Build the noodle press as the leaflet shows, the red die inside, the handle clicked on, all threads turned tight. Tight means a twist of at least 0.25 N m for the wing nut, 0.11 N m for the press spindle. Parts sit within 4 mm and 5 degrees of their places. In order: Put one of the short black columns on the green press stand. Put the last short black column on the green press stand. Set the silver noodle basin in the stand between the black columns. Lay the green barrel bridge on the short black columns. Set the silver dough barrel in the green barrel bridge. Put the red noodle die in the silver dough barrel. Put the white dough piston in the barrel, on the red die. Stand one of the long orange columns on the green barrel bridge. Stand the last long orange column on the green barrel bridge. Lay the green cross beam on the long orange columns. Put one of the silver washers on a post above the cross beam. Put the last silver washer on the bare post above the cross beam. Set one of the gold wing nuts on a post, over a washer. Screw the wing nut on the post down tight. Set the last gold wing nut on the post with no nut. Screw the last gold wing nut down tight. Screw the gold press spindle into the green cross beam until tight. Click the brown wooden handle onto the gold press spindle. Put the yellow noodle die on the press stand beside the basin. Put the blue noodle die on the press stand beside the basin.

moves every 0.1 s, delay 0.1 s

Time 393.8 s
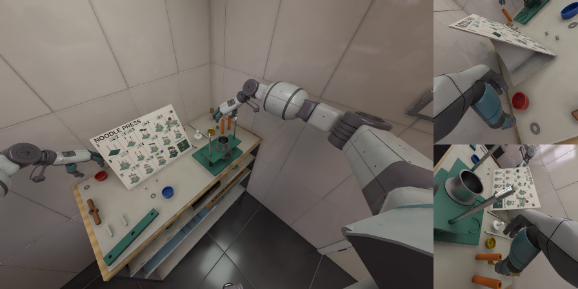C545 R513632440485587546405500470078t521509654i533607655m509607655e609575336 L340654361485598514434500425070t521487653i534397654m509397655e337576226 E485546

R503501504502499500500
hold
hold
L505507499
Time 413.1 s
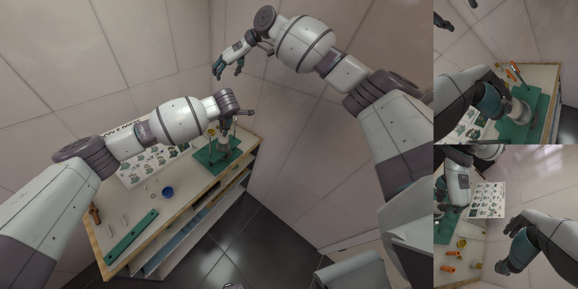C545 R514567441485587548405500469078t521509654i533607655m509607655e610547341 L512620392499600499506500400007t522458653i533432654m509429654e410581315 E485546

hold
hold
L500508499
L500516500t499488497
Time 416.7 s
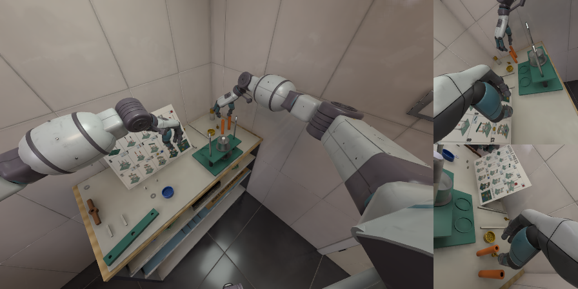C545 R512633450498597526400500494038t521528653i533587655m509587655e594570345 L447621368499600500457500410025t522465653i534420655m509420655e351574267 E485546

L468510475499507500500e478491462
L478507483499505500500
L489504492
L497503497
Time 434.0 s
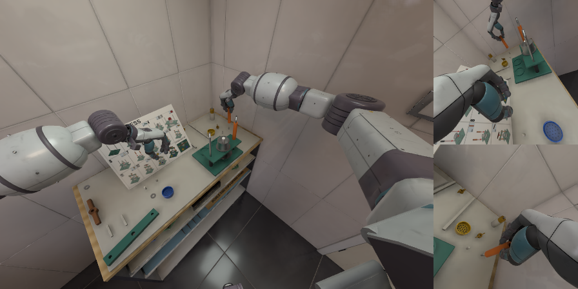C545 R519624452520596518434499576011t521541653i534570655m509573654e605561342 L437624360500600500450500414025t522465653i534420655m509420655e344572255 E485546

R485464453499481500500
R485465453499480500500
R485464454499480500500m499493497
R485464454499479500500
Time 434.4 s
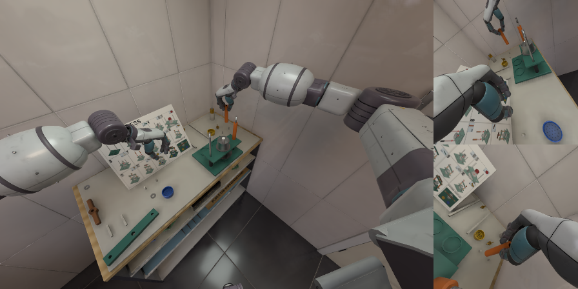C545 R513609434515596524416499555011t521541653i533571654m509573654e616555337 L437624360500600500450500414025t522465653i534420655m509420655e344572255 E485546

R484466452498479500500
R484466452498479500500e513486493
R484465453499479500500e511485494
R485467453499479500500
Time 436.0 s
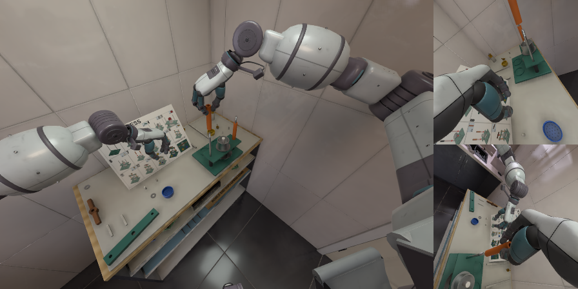C545 R492575374492596526405500469011t521541653i533571654m509573654e623545333 L437624360500600500450500414025t522465653i534420655m509420655e344572255 E485546

hold
hold
R500505501497500499500
R500510502495500499500
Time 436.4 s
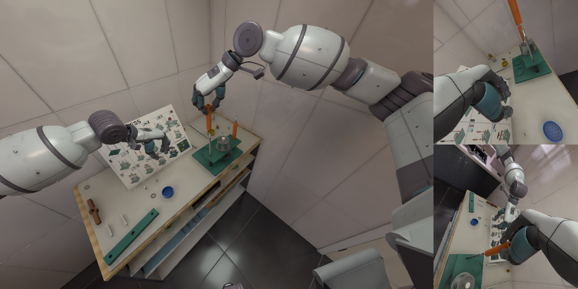C545 R492576375492597524405500469011t521541653i533571654m509573654e622545334 L437624361500600500450500414025t522465653i534420655m509420655e344572255 E485546

R499513502496500499500
R499510502498500499500
R500508501
R500507500
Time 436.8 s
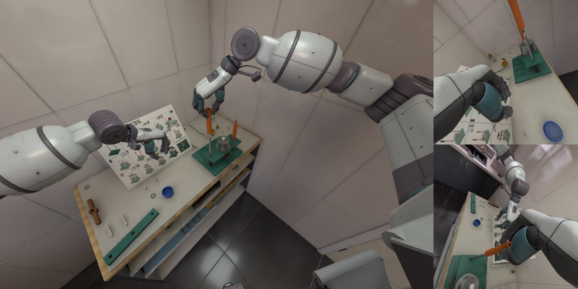C545 R492580375493598520405499469011t521541653i533571654m509573654e621547334 L437624360500600500450500414025t522465653i534420655m509420655e344572255 E485546

R500507499
R500506499
R500505500
hold
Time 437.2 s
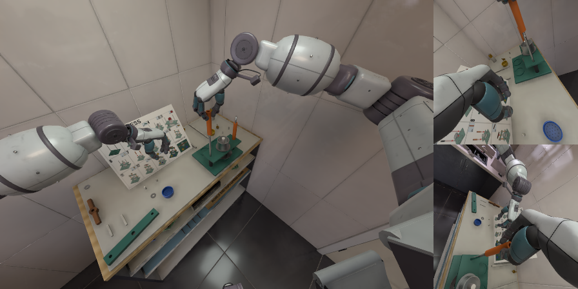C545 R492583375493598520405500469011t521541653i533571654m509573654e622549334 L437624361500600500450500414025t522465653i534420655m509420655e344572255 E485546

hold
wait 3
R501499499
hold
hold
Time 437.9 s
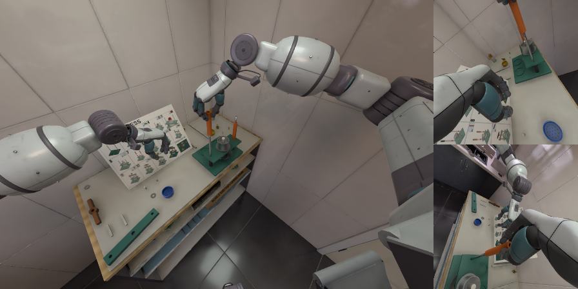C545 R492583375493598520405500469011t521541653i533571654m509573654e622549334 L437624361500600500450500414025t522465653i534420655m509420655e344572255 E485546

hold
R500505500
R499510500
R500512500
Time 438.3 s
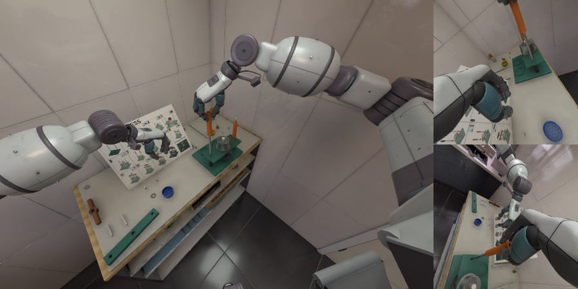C545 R492584375493598520405499469011t521541653i533571654m509573654e622549334 L437624361500600500450500414025t522465653i534420655m509420655e344572255 E485546

R500510500
R501509500e502501499
R500508500e502500500
R500505500
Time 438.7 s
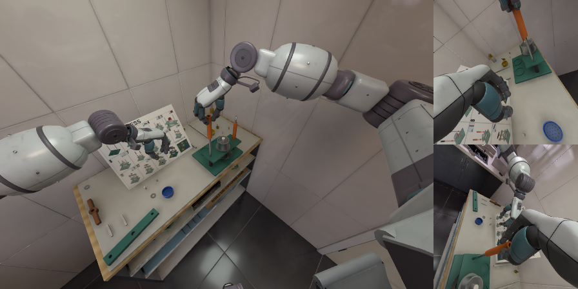C545 R492588375493598520405500469011t521541653i533571654m509573654e622550333 L437624360500600500450500414025t522465653i534420655m509420655e344572255 E485546

hold
hold
hold
R500511500t503517495i498491497m500492497
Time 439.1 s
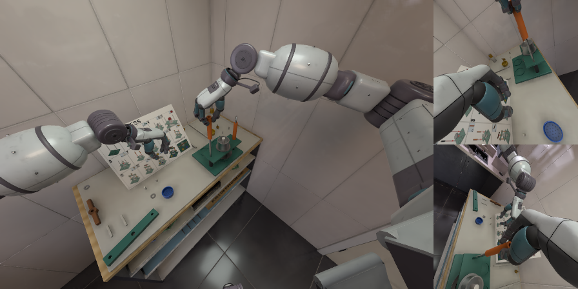C545 R492588374493598520405499469011t521541653i533571654m509573654e623550333 L437624360500600500450500414025t522465653i534420655m509420655e344572255 E485546

R500524500t503520493i498489496m500490496
R500536500t503521493
R500540500
R501543500e502515496
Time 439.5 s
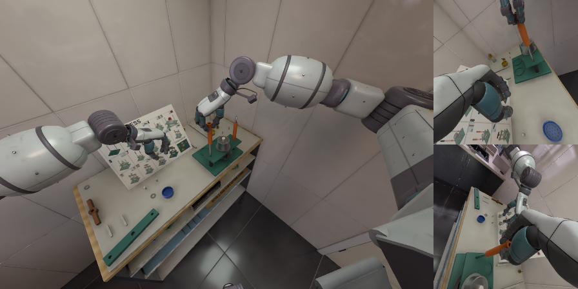C545 R492601374493598519405500469010t521541653i534571654m509573654e623556332 L437624360500600500450500414025t522465653i534420655m509420655e344572255 E485546

R501543500e501514496
R501540499e501513496
R500535499e500513497
R500526499
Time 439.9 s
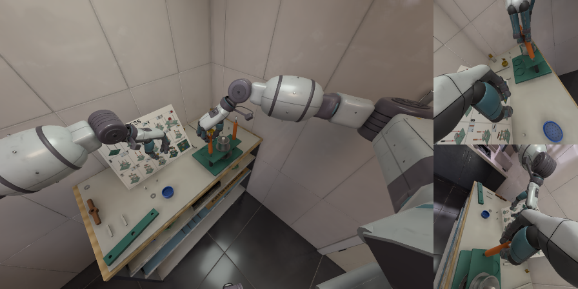C545 R492617375493598520405499469010t521541653i534570654m509573654e623561331 L437624360500600500450500414025t522465653i534420655m509420655e344572255 E485546

R500518499
R500508499
hold
hold
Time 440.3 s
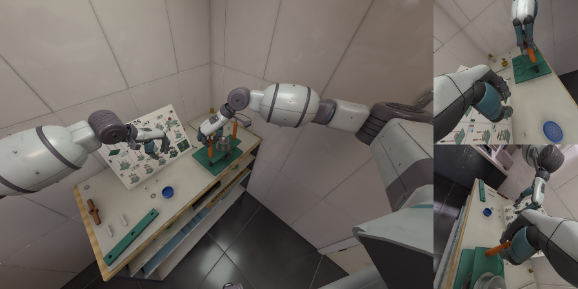C545 R492622375493598520405499469010t521541653i534570654m509573654e623563331 L437624360500600500450500414025t522465653i534420655m509420655e344572255 E485546

hold
Rt503516495i498492497m499492496 L491500500
R501502499t501505499i499497499m500497499 L481500500
R500501499t500499500i500501500m500501500 L467499500
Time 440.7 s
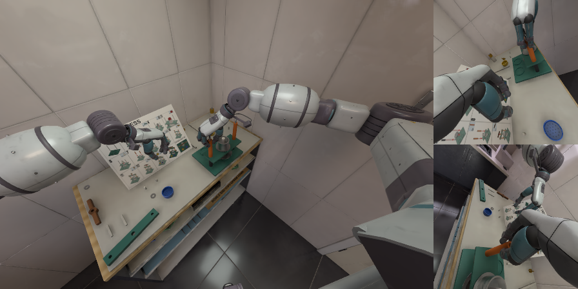C545 R492622375493598520405499469011t521541653i534571654m509573654e622563331 L434624360499600500450499414025t522465653i534420655m509420655e343571253 E485546

L459499500
R500500500i500501500m500501500 L453499500
R501498500t501500500i500501500m500501500 L451500501
R501489500t501498500i500503500m500503500 L453500501e491488478
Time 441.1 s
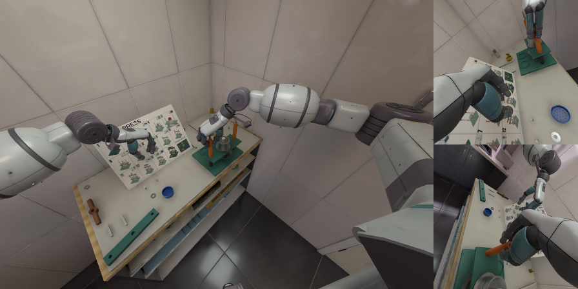C545 R492622375493598520405499469015t520539653i534572654m509575654e623563331 L416624361500600500450500414025t522465653i534420655m509420655e339568243 E485546

R500478500t501493500i500510500m500508500 L457500500e492489481
R499465500t500490500i500513500m500512499 L467499500
R500461499t500489500i500513500m500512500 L477501499
R499460498t500489500i500512500m500510500e500483503 L489499501500500500500
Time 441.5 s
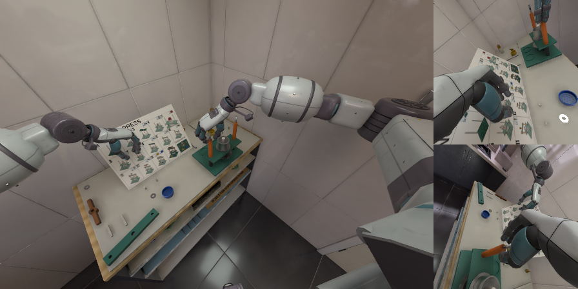C545 R492610374493598520405499469036t521530653i534585654m509587654e623559331 L402624361500600500450500414025t522465653i534420655m509420655e336565238 E485546

R497467496499501500500i500508500m500506500e499484503 L496499500
R490479484498505499500t500496500 L500501500
R482489472498508498500
R473500461498511498500
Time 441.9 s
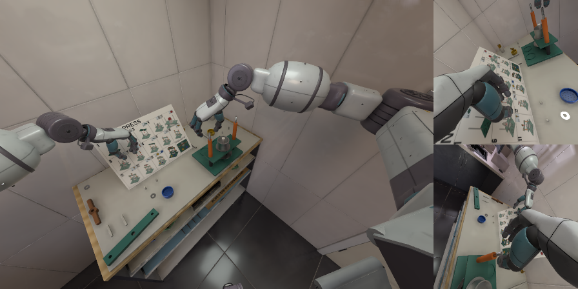C545 R489600369495598518403500475050t521523653i534593654m509593654e622554333 L401624361500600500450500414025t522465653i534420655m509420655e336565237 E485546

R466509459497512499500
R463518461497513499500e477505514
R462523465497512499500e472509516
R462526468497512500500e469514516
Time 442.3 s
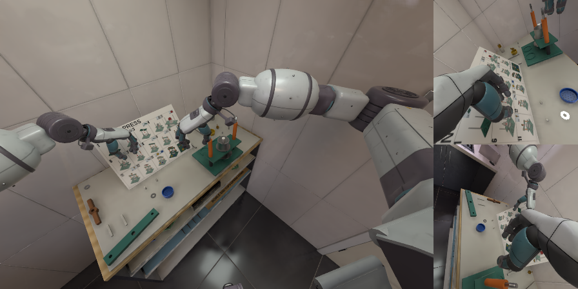C545 R475606353501599515400502492050t521522653i534593654m509593654e613556339 L401624361500600500450500414025t522465653i534420655m509420655e336565237 E485546

R462529470497511501500
R462529471497511501500
R461529471498511501500
R462530469498511501500
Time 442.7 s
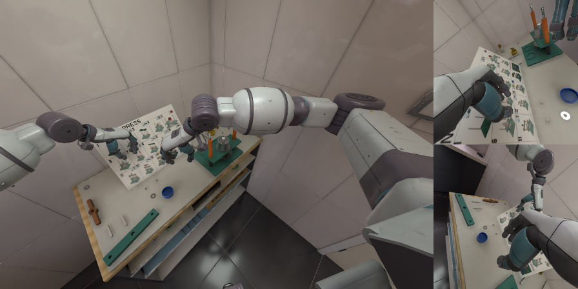C545 R459617341502599511400501508050t521522653i534593654m509593654e598565344 L401624361500600500450500414025t522465653i534420655m509420655e336565237 E485546

R463530468498511501500
R463529468498512501500e456532504
R463529468498512501500e455533502
R464529468499512501500e454535498
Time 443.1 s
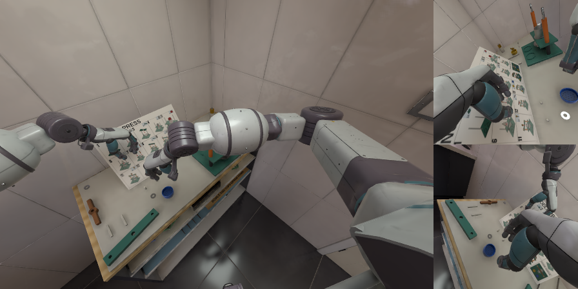C545 R444629328502600507403501525050t521522653i534593654m509593654e580578347 L401624361500600500450500414025t522465653i534420655m509420655e336565237 E485546

R465530466499512501500e454539494
R465529466499512502500e454539490
R465529466499512502500e454539487
R466530466499512501500e453539484
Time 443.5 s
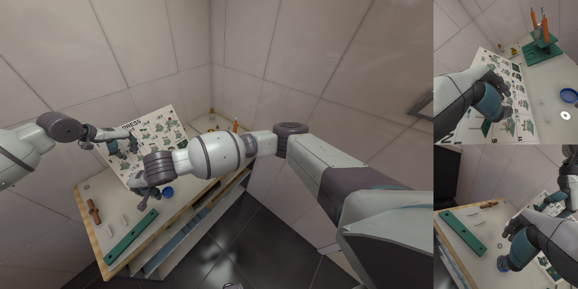C545 R429641314501600504409500541050t521522653i534593654m509593654e561594343 L401624361500600500450500414025t522465653i534420655m509420655e336565237 E485546

R466530466499512501500e454537480
R467529468500512502500e456535478
R470526470500511502500
R477521476500508501500
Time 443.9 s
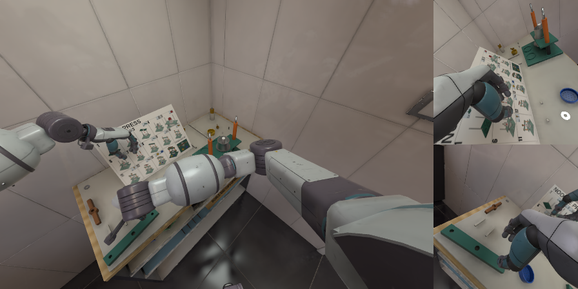C545 R416652301500600502417499555050t521522653i534593654m509593654e543608335 L401624361500600500450500414025t522465653i534420655m509420655e336565237 E485546

R484514484500506501500
R492508492
hold
hold
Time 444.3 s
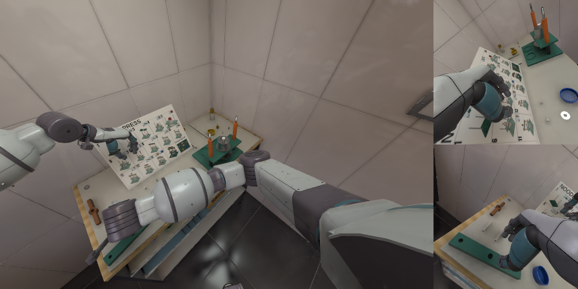C545 R411656297499600502420498560050t521522653i534593654m509593654e537613331 L401624361500600500450500414025t522465653i534420655m509420655e336565237 E485546

hold
R500500500
hold
R501503496
R502509490
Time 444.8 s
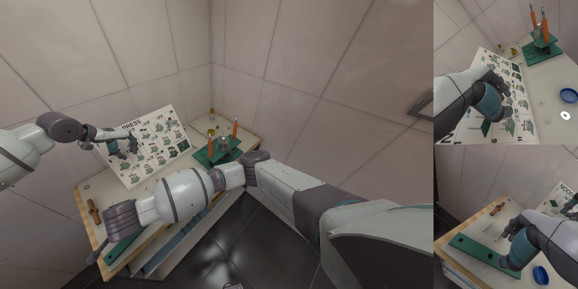C545 R412656296499600502420498560050t521522653i534593654m509593654e537613331 L401624361500600500450500414025t522465653i534420655m509420655e336565237 E485546

R504515485499499500500
R504518485e503508493
R504520488e503507494
R502519493
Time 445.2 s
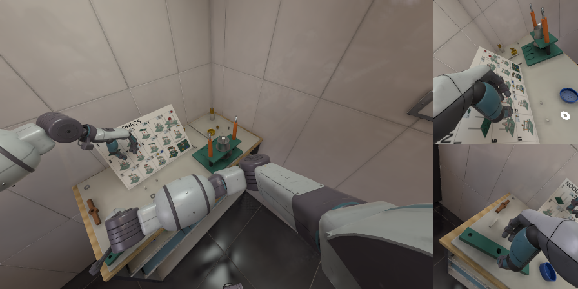C545 R413663291499600502419498559050t521522653i534593654m509593654e538616328 L401624361500600500450500414025t522465653i534420655m509420655e336565237 E485546

R502517496
R501514499
R500511500
R500506500
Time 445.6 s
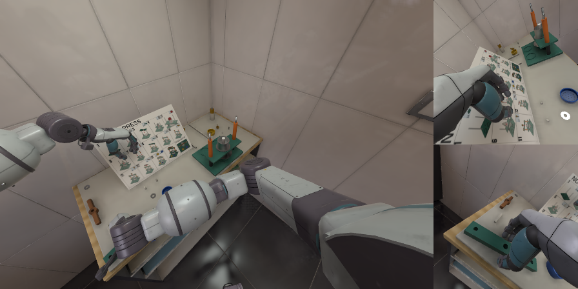C545 R413669290499600501419499559050t521522653i534593654m509593654e539619326 L401624361500600500450500414025t522465653i534420655m509420655e336565237 E485546

hold
R500501500
hold
Rt501504500i500497500m500497500
Rt501506500i500495500m500496500
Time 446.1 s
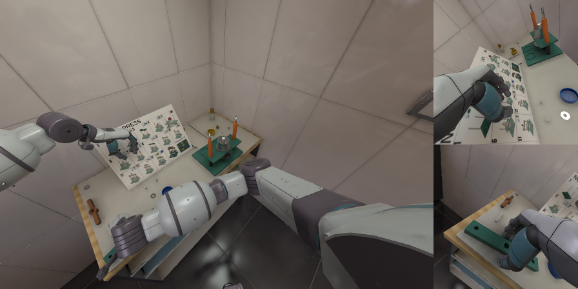C545 R413669290499600501419499559050t521523653i534592654m509592654e539619326 L401624361500600500450500414025t522465653i534420655m509420655e336565237 E485546

hold
Ri500496500m500496500
Ri500496500m500496500
Rt500505500i500495500m500496500
